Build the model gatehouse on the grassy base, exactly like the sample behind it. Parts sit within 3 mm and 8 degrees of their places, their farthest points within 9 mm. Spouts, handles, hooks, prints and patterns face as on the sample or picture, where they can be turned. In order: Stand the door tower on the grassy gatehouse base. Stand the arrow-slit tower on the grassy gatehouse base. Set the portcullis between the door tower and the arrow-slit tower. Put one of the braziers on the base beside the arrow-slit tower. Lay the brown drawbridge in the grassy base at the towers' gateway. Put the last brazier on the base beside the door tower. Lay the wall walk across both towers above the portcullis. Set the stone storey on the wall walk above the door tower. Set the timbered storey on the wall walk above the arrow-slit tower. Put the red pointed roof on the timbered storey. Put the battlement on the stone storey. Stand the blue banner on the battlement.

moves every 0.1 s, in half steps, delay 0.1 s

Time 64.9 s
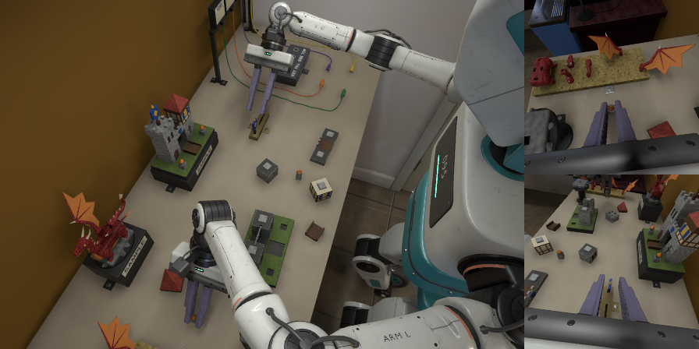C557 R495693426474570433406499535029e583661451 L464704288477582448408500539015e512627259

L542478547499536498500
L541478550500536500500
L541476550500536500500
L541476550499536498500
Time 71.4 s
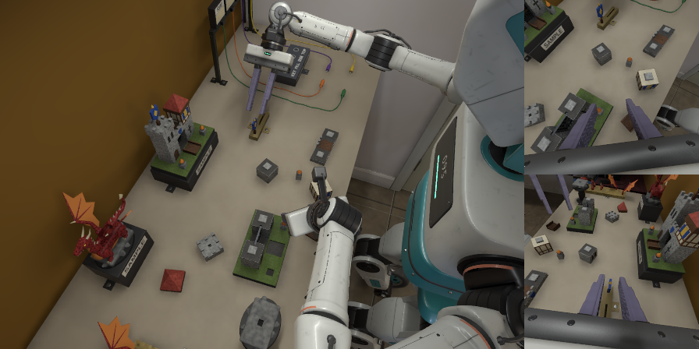C557 R495693426474570433406499535029e583661451 L522699349485587548595500530060e518617247

L520506491497536499500e507502484
L519506489496536500500
L519508489496538500500
L517508490497538499500
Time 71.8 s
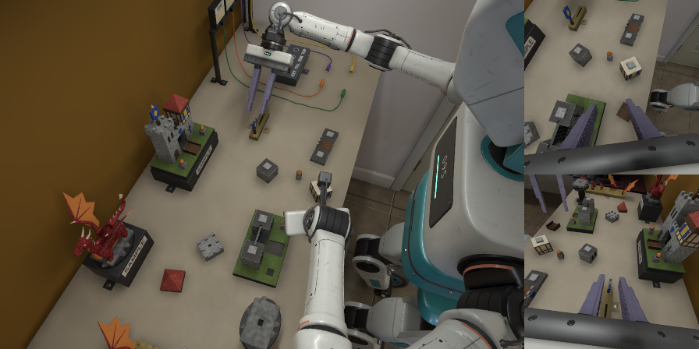C557 R495693426474570433406499535029e583661451 L526701346498588547600500503060e519618243

L516506491497538499500
L516506491496538500500
L514506492496538500500
L513506495497536502500
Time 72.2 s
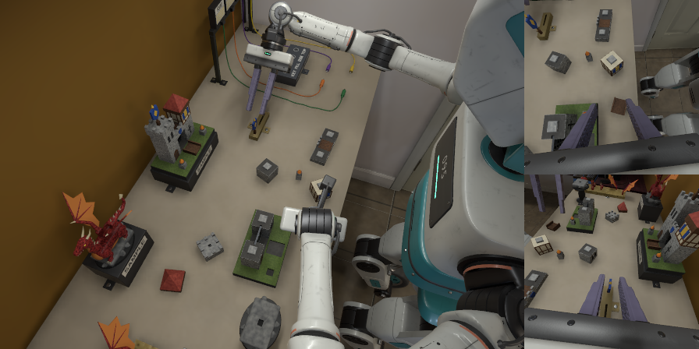C557 R495693426474570433406499535029e583661451 L530702344512589544597500475060e519621242

L513508495497536502500
L511512496497536502500
L510516497497534502500
L506522499498524501500
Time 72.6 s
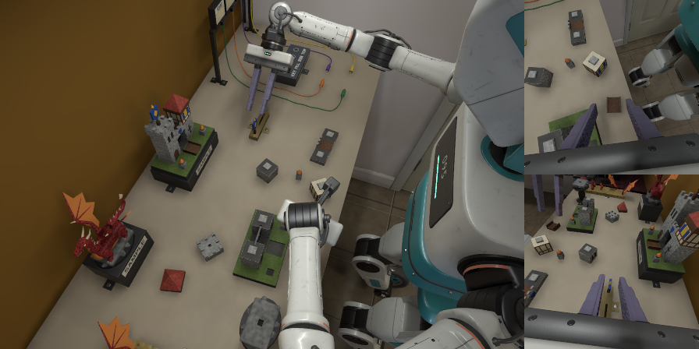C557 R495693426474570433406499535029e583661451 L533704343522590537586500449060e517623245

L504524500
L503516501500502500500e498500504
hold
L500500500
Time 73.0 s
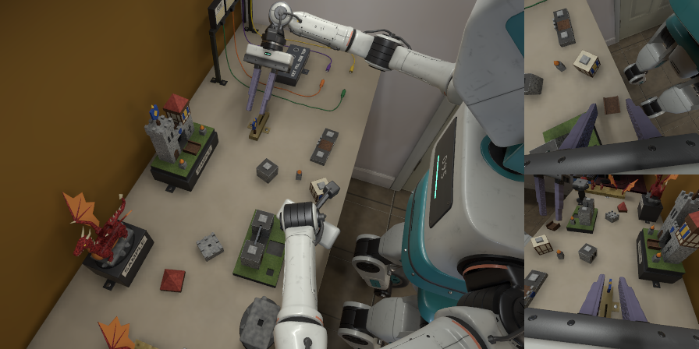C557 R495693426474570433406499535029e583661451 L533708343524591535582500443060e515626248

hold
L500502500
L501506502
L502514503
L504526507
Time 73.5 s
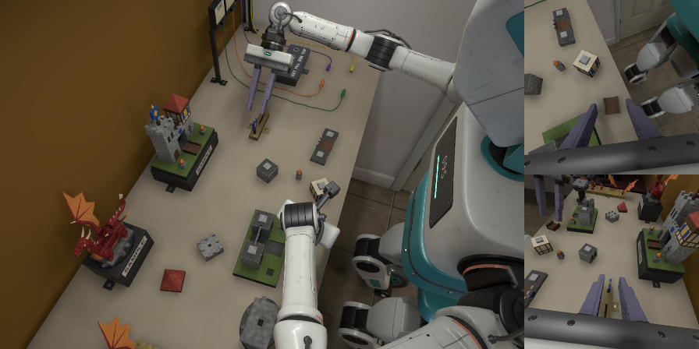C557 R495693426474570433406499535029e583661451 L534709343524591535582500443060e515625248

L505532509500502500500
L504526507
L503518505
L502510503
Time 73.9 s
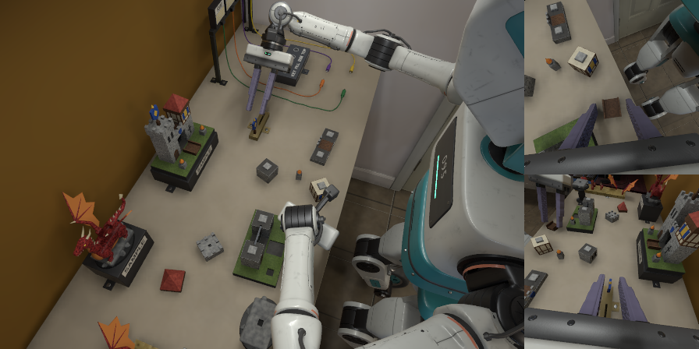C557 R495693426474570433406499535029e583661451 L535715345525591534582500442060e514628251

hold
hold
L499500498500500500460
L499500498500500500460
L500500500500500500460
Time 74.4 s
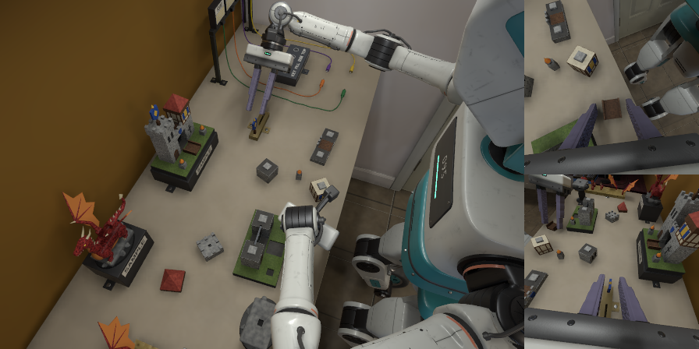C557 R495693426474570433406499535029e583661451 L535716345525591534582500442060e514629251

hold
L500500500498500501460
L500500500498500501465
hold
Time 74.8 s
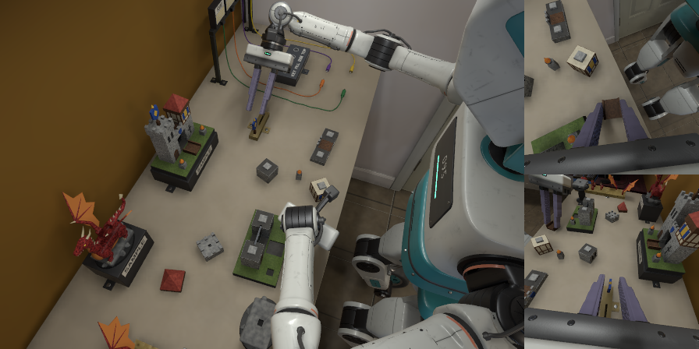C557 R495693426474570433406499535029e583661451 L535716345524591534582500442035e514629252

hold
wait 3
L500486500
L500470500500498500500
L495452499500490500500
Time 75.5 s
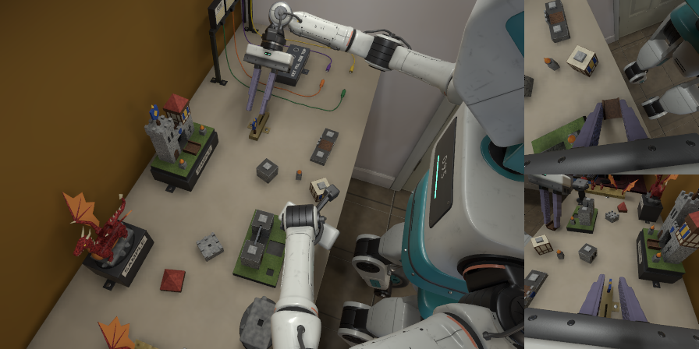C557 R495693426474570433406499535029e583661451 L535715345524591534582500442035e514628252

L492440498502482499500e515464475
L488448495500472500500
L485466495500466500500
L481482495500464500500
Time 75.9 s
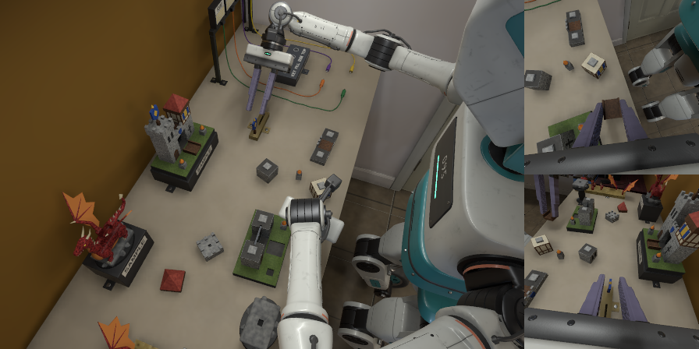C557 R495693426474569433406499535029e583661451 L533703344519591537589500454035e517621247

L480492493500464500500
L481496495500464500500
L480496493500464500500
L480496493500464500500
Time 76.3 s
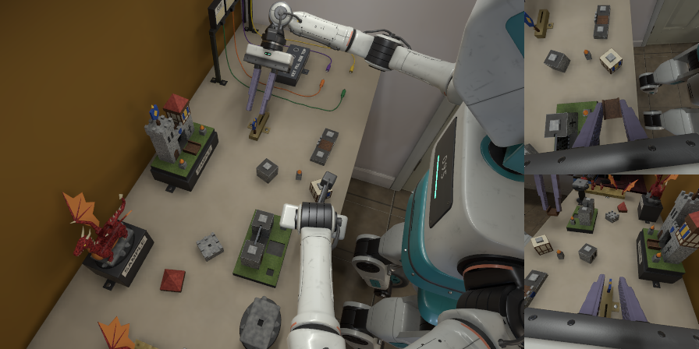C557 R495693426474569433406499535029e583661451 L529701343509591541598500480035e519618244

L480498493500462500500
L480498493500462500500
L480496493500464500500e505484501
L480496493500464500500e504482507
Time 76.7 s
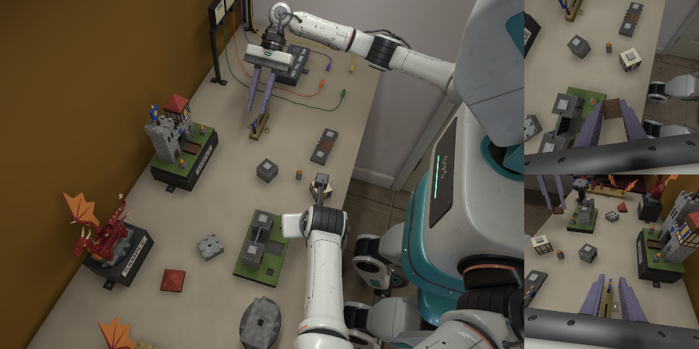C557 R495693426474570433406499535029e583661451 L524700342497591542600500508035e520616242

L480498493500462500500
L480498493500462500500
L479496492498464501500
L479496492500464500500
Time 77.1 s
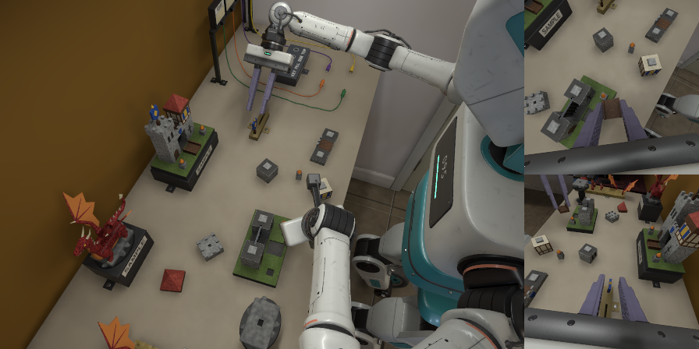C557 R495693426474570433406499535029e583661451 L520700340485591539594500535035e521614243

L479496492500462500500
L481498491500462500500
L482498490500464500500e497488518
L484498489500464500500e498486520
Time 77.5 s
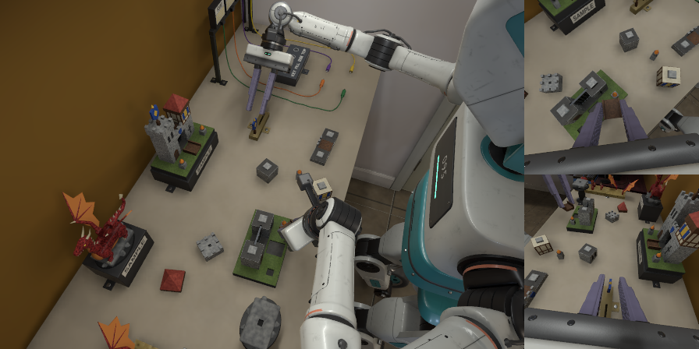C557 R495693426474570433406499535029e583661451 L515699338475591534580500560035e520612246

L484496489498462501500
L485496486498462501500
L486498485500464500500
L488504484501464502500
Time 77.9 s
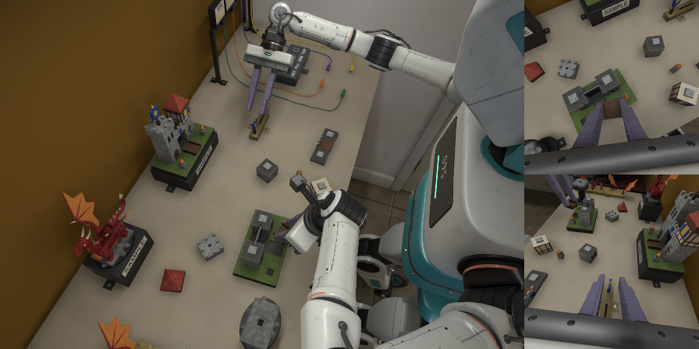C557 R495693426474570433406499535029e583661451 L512698336466591525560501580035e519610250

L489512486501464502500
L486530488500468500500e488508528
L484546489500474500500e486516531
L489544493500484500500
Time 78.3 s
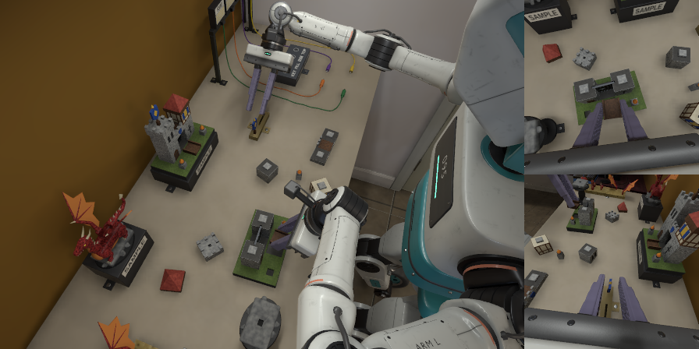C557 R495693426474570433406499535029e583661451 L509701332461591515537500593035e517611255

L493532500
L497518502
hold
hold
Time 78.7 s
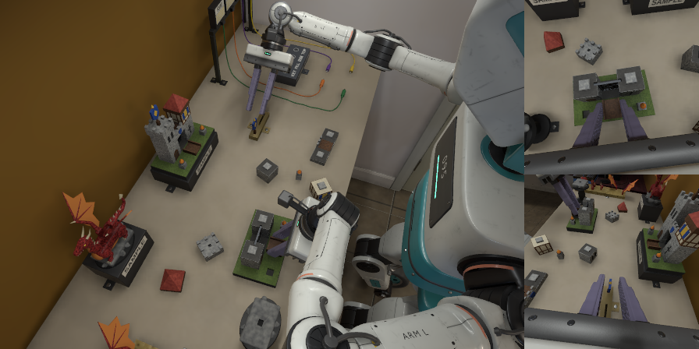C557 R495693426474570433406499535029e583661451 L507709332460591513530500595035e515614259

L500498500
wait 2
L500504500
L500508500502498499500
L500512500
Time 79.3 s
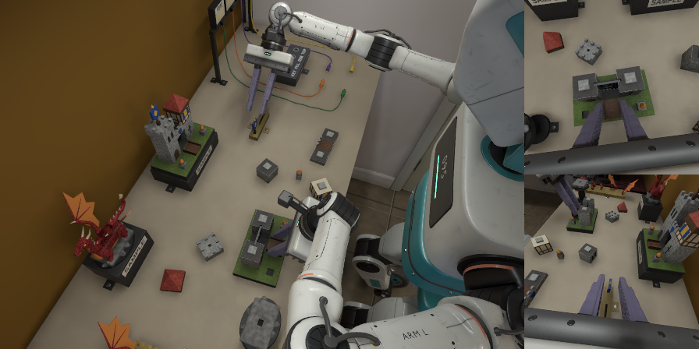C557 R495693426474570433406499535029e583661451 L507709332460591513530500595035e515615259

L500510500
L500510500
L500512500
L500514500
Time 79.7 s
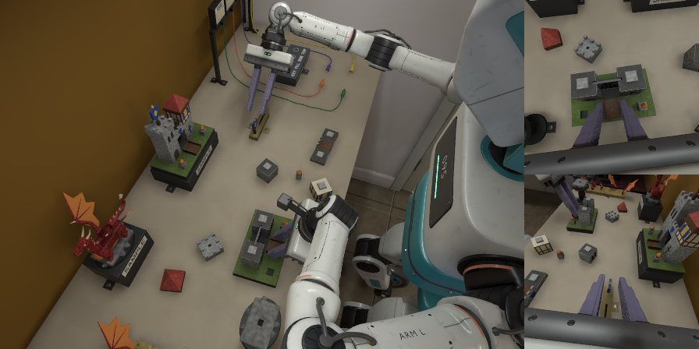C557 R495693426474570433406499535029e583661451 L507711332460591513530499596035e514616259

L500514500
hold
hold
L500506500
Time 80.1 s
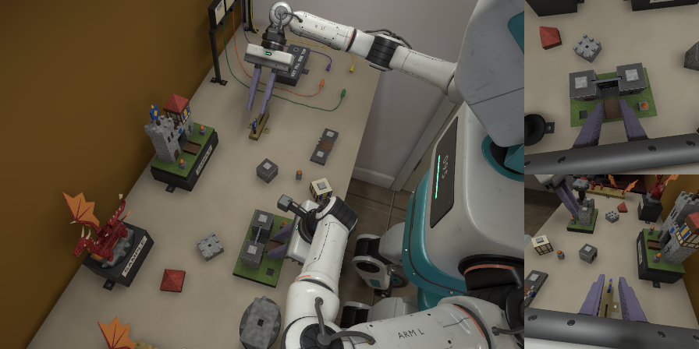C557 R495693426474570433406499535029e583661451 L507712332459590513530499596035e514617259

L500500500500500500515
hold
hold
hold
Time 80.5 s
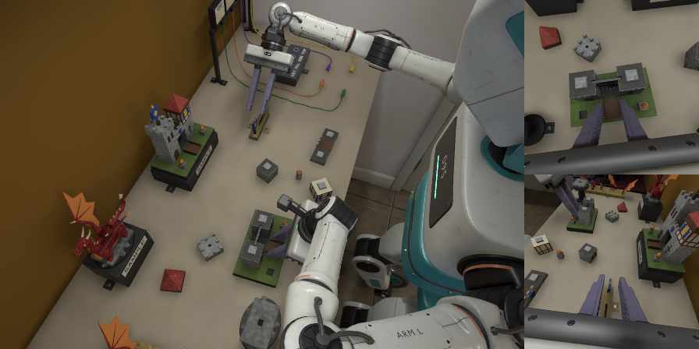C557 R495693426474570433406499535029e583661451 L507712332460591513530500595035e514617259

hold
hold
L502498499
L503488498
L506474499
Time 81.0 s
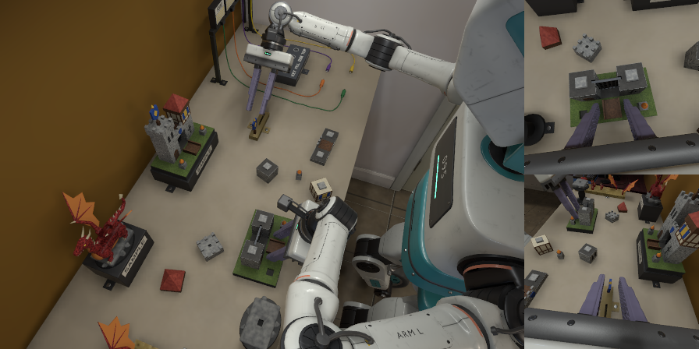C557 R495693426474570433406499535029e583661451 L507712332460591513530499596050e514617259

L514452501500502500500e514466492
L521434504500508500500e521454488
L525434518501518502500
L525448534502528503500
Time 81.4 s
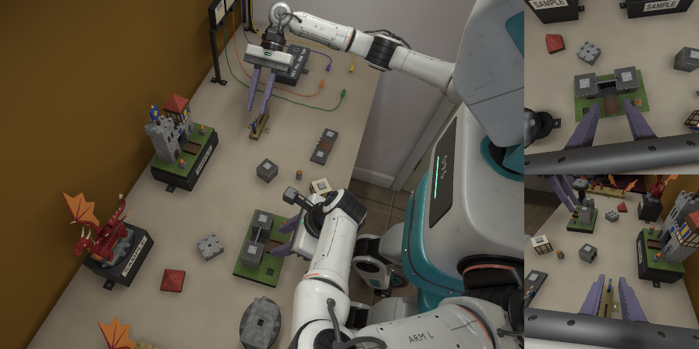C557 R495693426474569433406499535029e583661451 L510702332460590514532499595050e517611257

L521468543500534504500
L516484546502536503500
L512496548502534503500
L512502548502534503490
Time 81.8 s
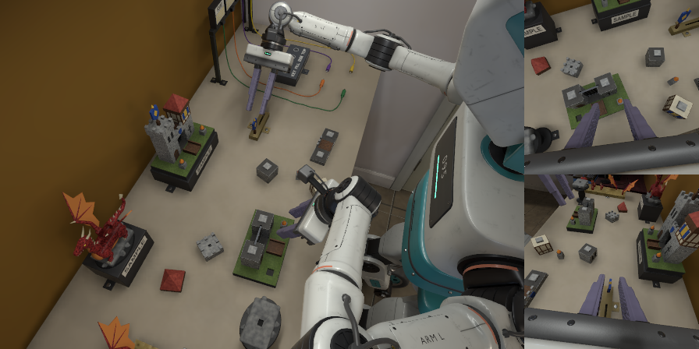C557 R495693426474570433406499535029e583661451 L515694341462589525554500584050e518607257

L511506549502536503500e494504513
L510510548504536502500e495510515
L510512548504534502500e491512512
L511512549504534502500e490514515
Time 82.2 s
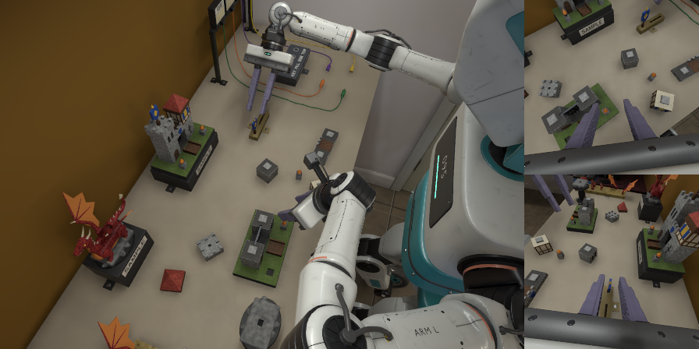C557 R495693426474570433406499535029e583661451 L517696351468588535574500567049e517609261

L512512548504536502500e492514514
L511512547505536501500e493516511
L511512547505536501500e492516514
L511510547505534501500e492514518
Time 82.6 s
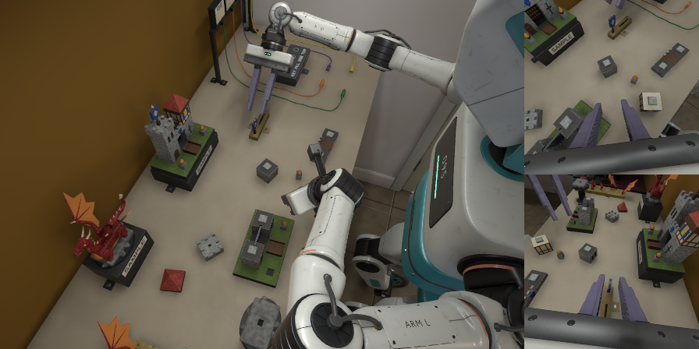C557 R495693426474570433406499535029e583661451 L520698362477586545589500545040e515612265

L512512548505534501500e492514518
L514512547505536501500
L513512546504536500500
L513510546504536500500
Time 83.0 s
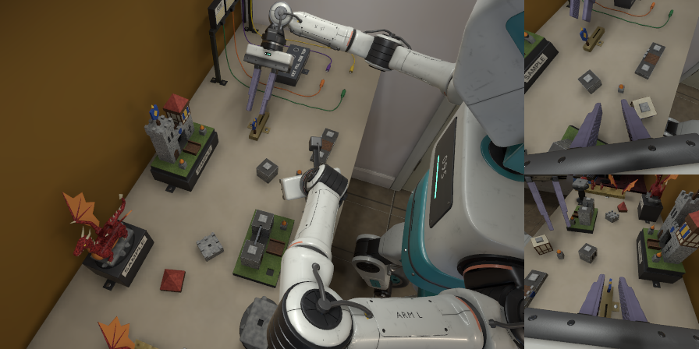C557 R495693426474570433406499535029e583661451 L522701372490584553598500520040e513615269

L512510544505534501500
L513510541505532501500
L509508532504524500500
L505504520503516501500
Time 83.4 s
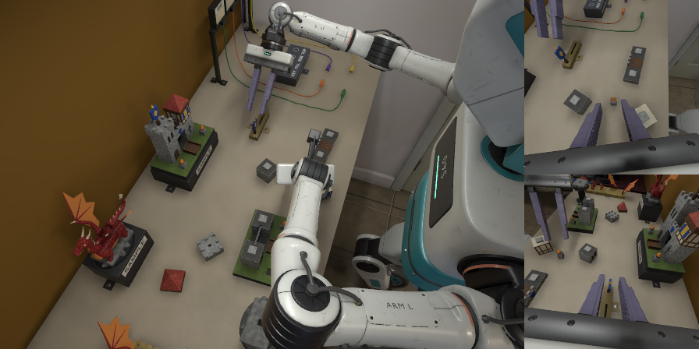C557 R495693426474570433406499535029e583661451 L525703382504583556600500494040e511620275

L503502510501508502500
hold
hold
hold
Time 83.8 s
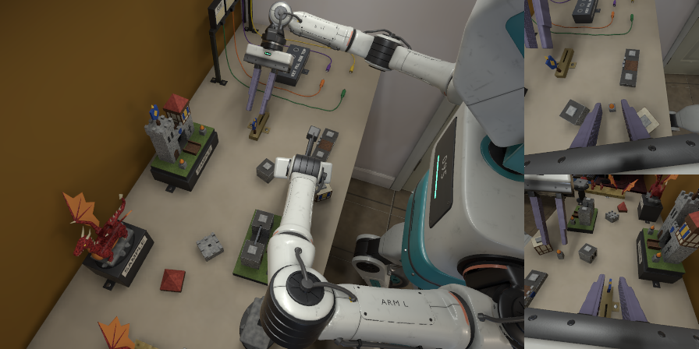C557 R495693426474570433406499535029e583661451 L526704385508582557599500486040e511623277

hold
hold
L497500499
Le501496502
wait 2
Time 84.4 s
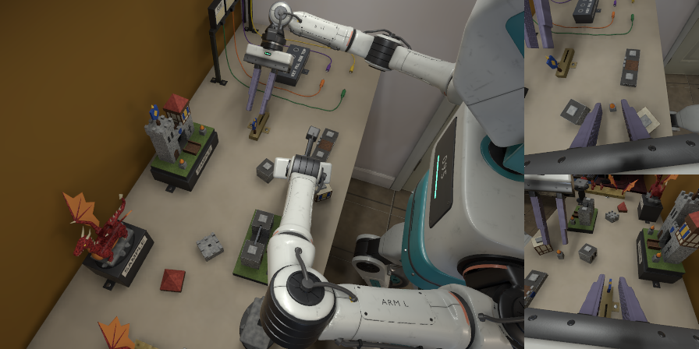C557 R495693426474570433406499535029e583661451 L526704385507582557599500487040e511622277

hold
L501510502
L501522506
L502536511499502498500
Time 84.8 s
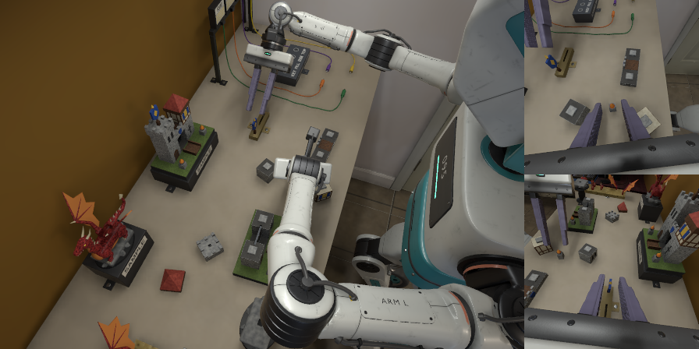C557 R495693426474570433406499535029e583661451 L526705385508582557599500487040e511622277

L502544515
L503540512
L502528508
L499514503
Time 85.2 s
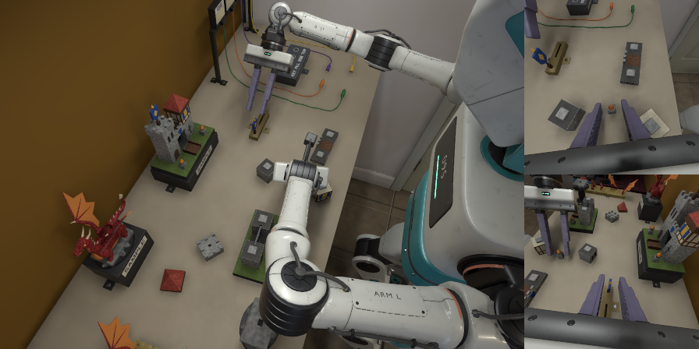C557 R495693426474570433406499535029e583661451 L526714388509582556599499486040e510628282

L500504500
hold
L500498500500500500460
hold
L500500500
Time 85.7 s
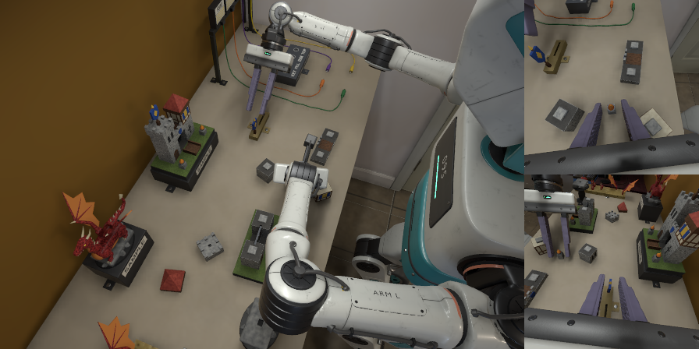C557 R495693426474570433406499535029e583661451 L526715388509582556599499486040e510629282

hold
hold
hold
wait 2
L500488500
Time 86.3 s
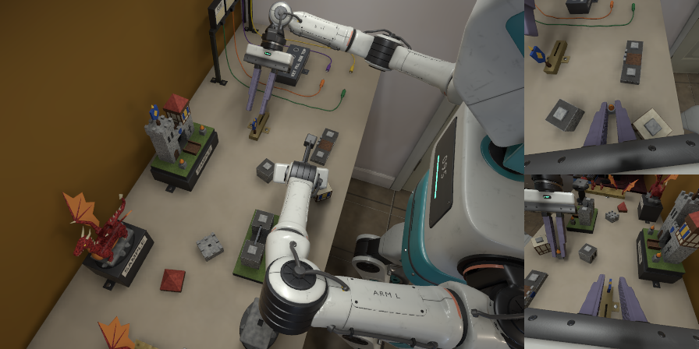C557 R495693426474570433406499535029e583661451 L526715388509582556599499486015e510629282

L499470498e502480492
L498442492e504466479
L498424478500502500500e505460462
L495430447500504500500e507466433
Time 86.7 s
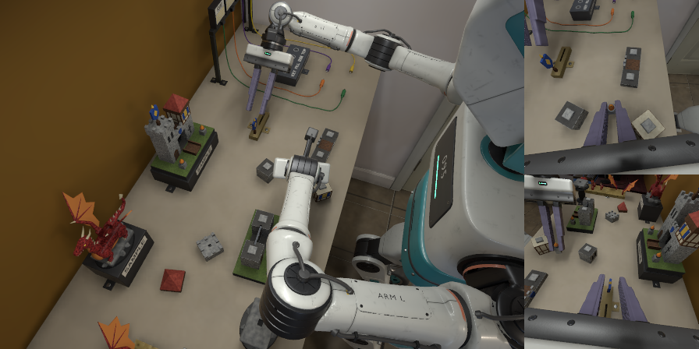C557 R495693426474569433406499535029e583661451 L526706387508582557599500486015e511625280

L490448420500506500500
L490474404500506500500
L489500395499506498500
L488514393499508498500
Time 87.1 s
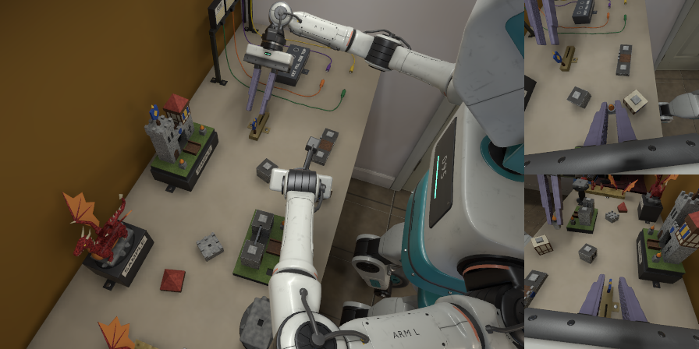C557 R495693426474569433406499535029e583661451 L524696369510582557598500482015e513620262

L488518393499508498500
L490520392497506499500e542522398
L490520392498506501500e551520405
L488518393500508500500
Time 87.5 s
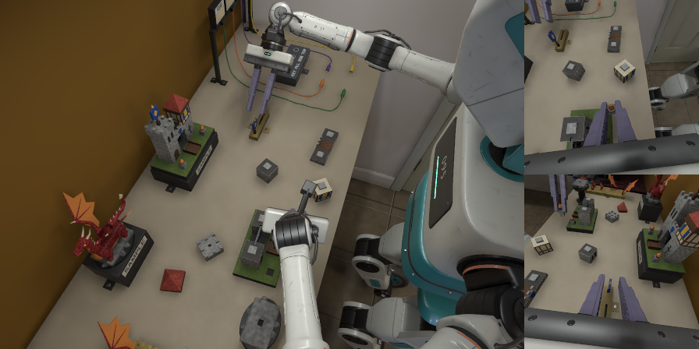C557 R495693426474569433406499535029e583661451 L521700345513582556597500477015e520626238

L485520393499508498500
L479520398497506499500
L471522408497506499500
L452522438
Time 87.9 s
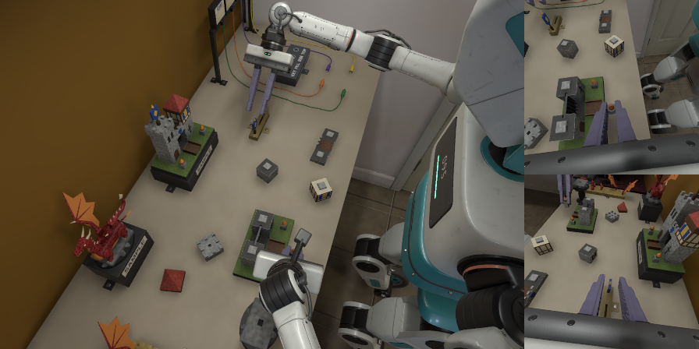C557 R495693426474569433406499535029e583661451 L518704323516582555596500472015e534633219

L437520472498504501500
L444514496498502501500
L463508504e481494518
L481504504
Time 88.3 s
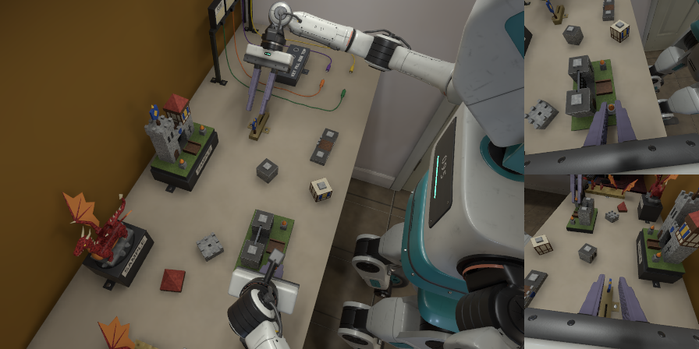C557 R495693426474570433406499535029e583661451 L506707317518582555595499470015e534635218

hold
hold
hold
L500504500
L500510500
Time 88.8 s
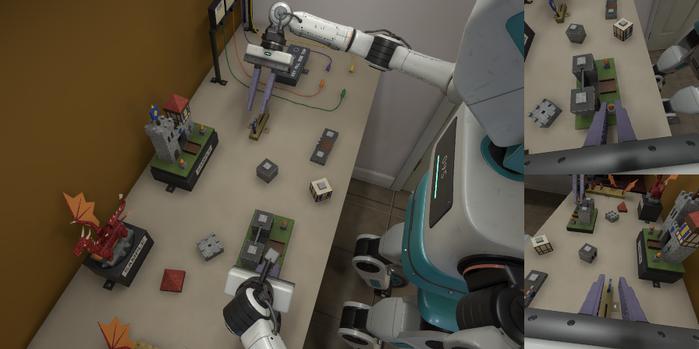C557 R495693426474570433406499535029e583661451 L505708318517582555595500470015e533634219

L500512500
L500510500
L500512500
L500514500
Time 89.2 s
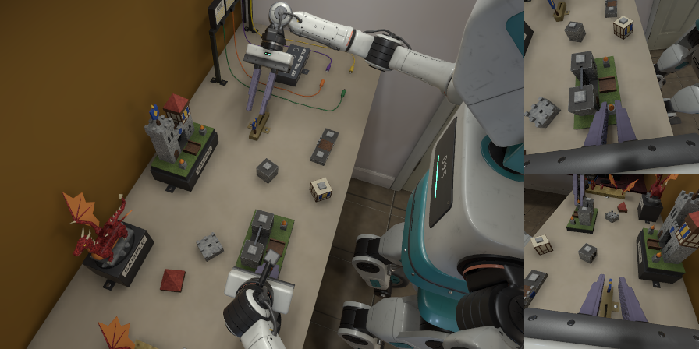C557 R495693426474570433406499535029e583661451 L505710318517582555596500470015e533635220

L500514500
L500516500
hold
hold
